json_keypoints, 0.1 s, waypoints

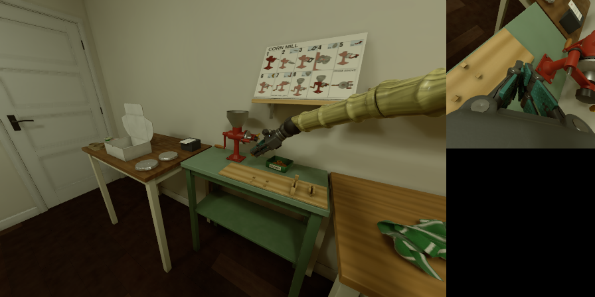R 903 -109 978, 27 66 -70, 96 -10 26, 3. Camera 143 7 1284, 93 7 -36, 8 -100 0
{"arm": {"points": [871.0, -187.9, 1062.5, 891.8, -107.8, 974.8, 914.0, -110.2, 981.0]}}

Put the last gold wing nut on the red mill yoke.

{"arm": {"points": [877.7, -220.9, 1056.2, 908.9, -125.5, 989.8, 927.6, -129.5, 995.7]}}
